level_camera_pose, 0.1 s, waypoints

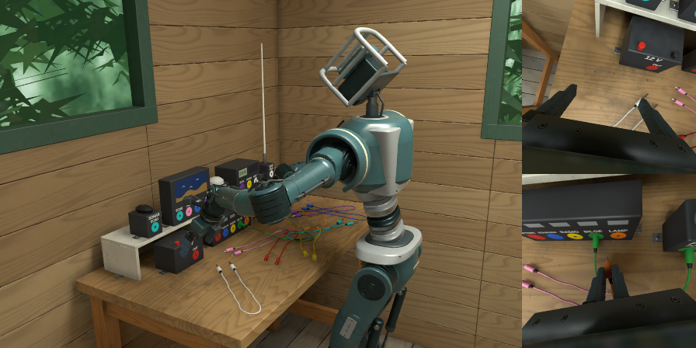R -18 662 1822, -46 87 16, 33 0 95, 13. L -219 594 1368, -41 87 28, 55 -1 84, 110. Base. Camera 1559, -1 26 97, 100 3 0
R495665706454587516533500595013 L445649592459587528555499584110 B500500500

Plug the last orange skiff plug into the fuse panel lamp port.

R490670711457587524549500587000
